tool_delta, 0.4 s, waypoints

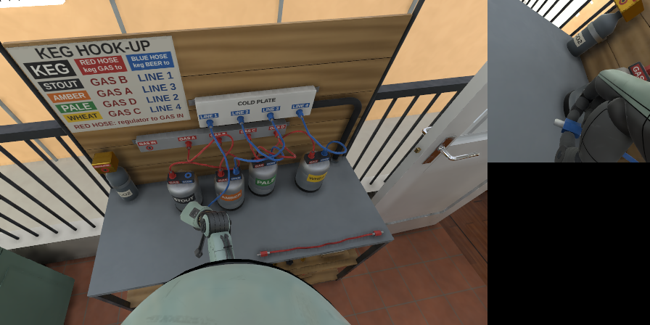R -178 870 396, 8 97 23, -84 -6 53, 4, tips 22 37 129, 24 68 131, 8 52 83, -13 48 74. Base. Camera 946, 0 78 63, 100 0 0

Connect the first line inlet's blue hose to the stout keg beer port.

R479490406473471460496t502513495i502489494m500501493r500502494 B500500500
